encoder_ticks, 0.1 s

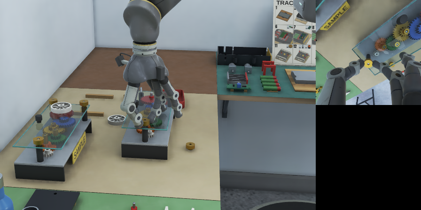R joints -60 68 -40 85 39 55 114, 571 341 115, 0 0 -100, -62 -78 0, 20, tips 0 -23 176, 30 95 176, 0 20 178, -30 95 176. Torso joints 901. Base. Camera 399 1452 603, 11 -92 -37, -99 -13 1
1365,2824,1598,3014,2492,2676,3346,20,0,-23,176,30,95,176,0,20,178,-30,95,176,901,0,0,2048

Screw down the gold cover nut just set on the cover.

1365,2819,1602,3020,2495,2665,3335,5,0,-17,174,30,94,177,0,11,175,-30,94,177,901,0,0,2048
